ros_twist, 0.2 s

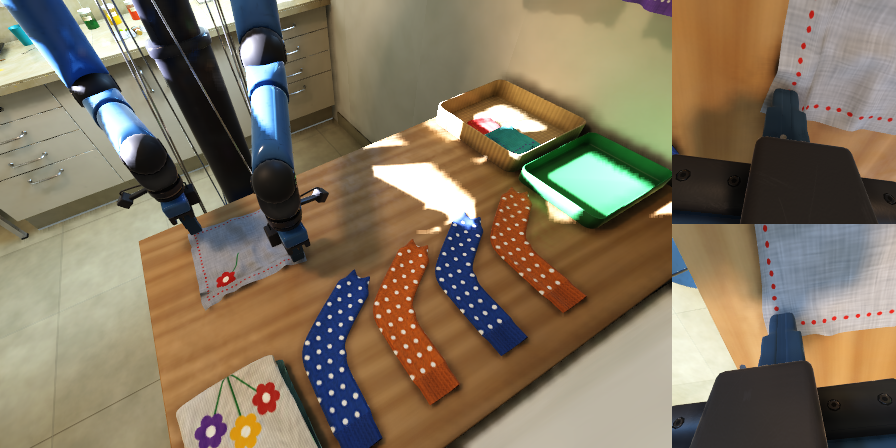R 374 -136 31, 0 0 -100, 100 5 0, 0. L 556 62 13, 0 -1 -100, -100 -5 0, 0. Base. Camera 977 17 601, -60 21 -77, 43 90 -8

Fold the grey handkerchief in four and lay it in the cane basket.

right_twist: {linear: {x: -0.002, y: -0.005, z: -0.027}, angular: {x: 0.00, y: 0.00, z: 0.00}}
right_gripper: {position: 0.000}
left_twist: {linear: {x: 0.000, y: 0.000, z: 0.000}, angular: {x: 0.00, y: 0.00, z: 0.00}}
left_gripper: {position: 0.000}
cmd_vel: {linear: {x: 0.000, y: 0.000}, angular: {z: 0.00}}
